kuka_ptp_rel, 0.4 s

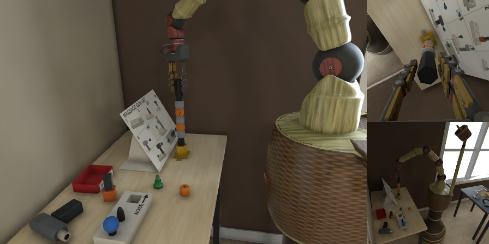R joints 33 20 22 85 1 54 87, 550 -330 1098, -1 1 -100, 87 -50 -1, 43. Torso joints 310. Base. Camera 340 821 1370, 16 -92 -35, -99 -15 -4

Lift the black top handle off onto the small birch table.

PTP_REL {A1 -0.09, A2 -0.21, A3 0.19, A4 0.04, A5 -0.09, A6 -0.27, A7 40.01}
GRIP(3.5)
